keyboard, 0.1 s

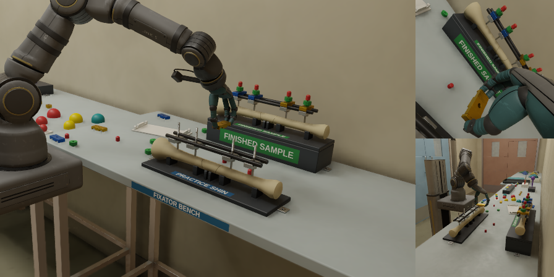R 58 282 1020, 10 99 -7, 60 0 80, 48, tips 12 8 105, 20 69 105, 5 69 105. Base. Camera 423, 2 31 95, 100 -7 0

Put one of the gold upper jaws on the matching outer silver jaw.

> d10 r6 s19 x15
